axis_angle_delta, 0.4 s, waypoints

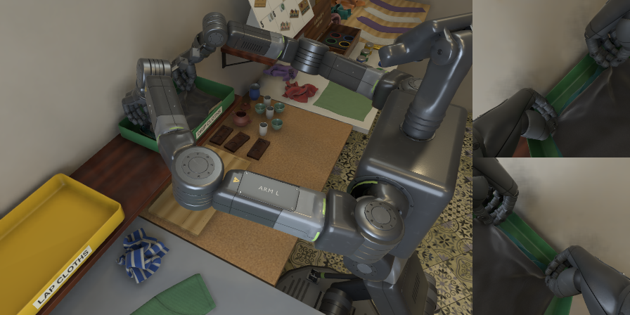R 653 -90 403, -3 2 -100, 98 18 -3, 0, tips 15 44 122, 21 57 125, 3 54 125, -12 50 122, -28 53 109. L 655 91 404, -4 -2 -100, -98 20 4, 0, tips 16 -43 122, 21 -56 125, 4 -55 124, -13 -51 122, -28 -53 109. Base. Camera 50 644 1047, 35 -60 -72, -87 -49 0

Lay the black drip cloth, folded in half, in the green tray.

right position: 0.5 0.0 -0.3; rotation: 0.39 0.92 -0.05 0.5; thumb: 0.1 0.6 -0.2; index: -0.1 -0.6 -0.1; middle: 0.1 -0.2 -0.1; ring: 0.0 0.3 0.0; little: 0.0 0.1 0.0
left position: 0.5 0.1 -0.5; thumb: 0.1 -0.7 -0.3; index: 0.0 0.7 -0.3; middle: 0.0 0.1 0.0; ring: 0.0 -0.2 0.0; little: 0.0 -0.2 0.0
base: 0.0 0.0 0.0
